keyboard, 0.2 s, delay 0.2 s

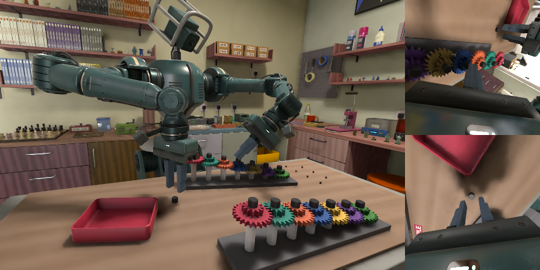R -63 224 457, 1 100 0, -79 1 62, 29. L 116 180 572, -68 73 -10, -73 -68 -6, 0. Base. Camera 278, 0 20 98, 100 -2 0

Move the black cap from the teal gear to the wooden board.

R> d23 r26 w28
